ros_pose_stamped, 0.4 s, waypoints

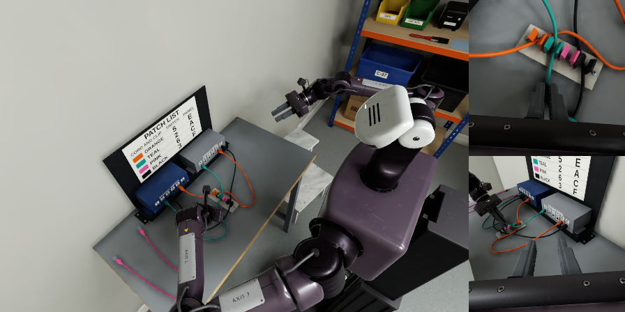R 480 -280 233, 53 75 -39, 82 -58 0, 30. L 501 131 21, 23 -52 -83, -92 -40 0, 6. Base. Camera 83 458 965, 43 -49 -76, -79 -61 -6
right_pose: {position: {x: 0.4799, y: -0.2800, z: 0.2334}, orientation: {x: -0.740, y: -0.383, z: -0.491, w: 0.255}}
right_gripper: {position: 0.0296}
left_pose: {position: {x: 0.5014, y: 0.1314, z: 0.0213}, orientation: {x: 0.799, y: -0.523, z: 0.248, w: 0.161}}
left_gripper: {position: 0.0061}
base: {forward: 0.0000, left: 0.0000, turn_left: 0.000}

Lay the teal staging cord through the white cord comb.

right_pose: {position: {x: 0.4797, y: -0.2798, z: 0.2336}, orientation: {x: -0.740, y: -0.384, z: -0.491, w: 0.254}}
left_pose: {position: {x: 0.5004, y: 0.1321, z: 0.0229}, orientation: {x: 0.799, y: -0.523, z: 0.249, w: 0.160}}
left_gripper: {position: 0.0282}
